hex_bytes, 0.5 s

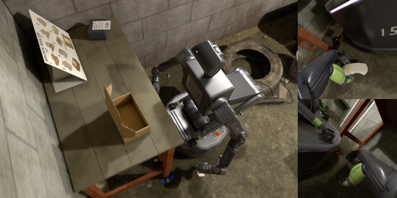R 20 1749 988, -3 93 -37, -7 -37 -93, 70, tips 15 4 124, 24 89 125, 6 89 126, -10 40 66, -21 39 59. L 361 1902 444, 1 100 1, 92 -1 -38, 37, tips 15 -20 124, 24 -70 126, 7 -74 126, -10 -41 57, -22 -41 52. Base. Camera 1995, -2 87 49, 100 2 0

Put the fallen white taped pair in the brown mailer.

8008008008008008004698008008008008008008008008008008008008008008007EE81672A800800800C378008008008008008008008008007F87DE7EB800800800800800800
